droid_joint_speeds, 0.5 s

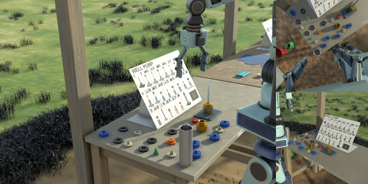R joints -95 -5 -33 111 -8 71 62, 234 302 1210, 9 -1 -100, 3 -100 1, 120. Torso joints 423. Base. Camera -872 1195 1656, 81 -46 -35, -51 -86 -4

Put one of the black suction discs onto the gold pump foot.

[0.25, 0.27, -0.17, 0.34, -0.02, -0.75, -0.48, 0.48, 0.000, 0.000, 0.000, 0.000]
